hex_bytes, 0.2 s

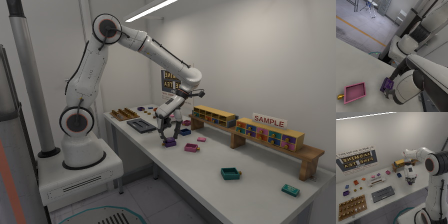R -5 361 828, 1 100 0, -92 1 -38, 19, tips 21 38 177, 21 94 178, 9 64 90, -15 61 80, -31 59 73. Base. Camera 405, -1 28 96, 100 4 0

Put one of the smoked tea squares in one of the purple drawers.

8047FA830800800800F817FC7D98087F582880E800800800800800800800800800800800800
